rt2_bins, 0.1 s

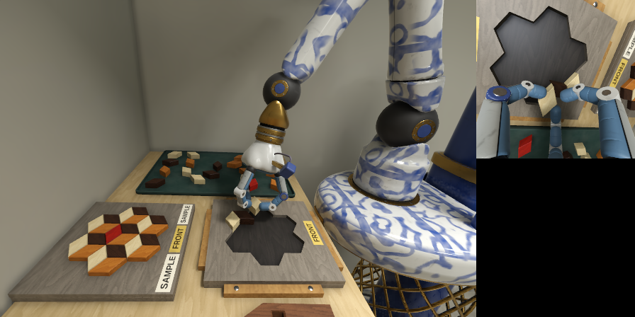R 407 79 50, 19 21 -96, 96 -22 14, 26, tips 0 -24 133, 14 8 130, -20 12 133. Base. Camera 462 467 338, -5 -91 -41, -100 3 5

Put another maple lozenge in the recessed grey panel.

0 128 129 125 128 127 129 236 128 128 128 128 128 128 128 128 128 128 128 128
